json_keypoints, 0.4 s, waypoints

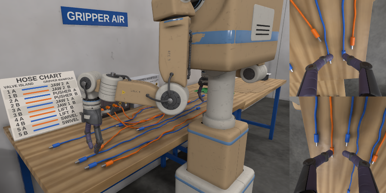R 252 -338 61, 1 -6 -100, 100 2 0, 24, tips 0 -21 146, 0 20 146. L 242 437 61, 2 6 -100, -100 7 -1, 23, tips 0 20 146, 0 -20 147. Base. Camera -349 735 416, 70 -66 -27, -69 -72 -3
{"right": {"points": [250.8, -331.0, 180.9, 229.5, -338.3, 60.9, 273.6, -337.3, 61.2], "thumb": [0.0, -20.8, 146.0], "index": [0.0, 20.0, 146.5]}, "left": {"points": [240.6, 430.2, 180.6, 220.8, 438.5, 60.6, 264.1, 435.4, 61.1], "thumb": [0.0, 20.2, 145.9], "index": [0.0, -19.8, 146.6]}, "base": [0.0, 0.0, 0.000]}

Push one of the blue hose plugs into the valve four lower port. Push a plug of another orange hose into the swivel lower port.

{"right": {"points": [228.4, -340.9, 176.9, 205.7, -348.0, 57.2, 250.0, -348.4, 57.0], "thumb": [0.0, -20.6, 146.4], "index": [0.0, 20.3, 146.5]}, "left": {"points": [222.7, 451.4, 176.4, 200.4, 458.9, 56.6, 244.8, 457.1, 56.5], "thumb": [0.0, 20.5, 146.1], "index": [0.0, -20.0, 146.7]}, "base": [0.0, 0.1, 0.000]}
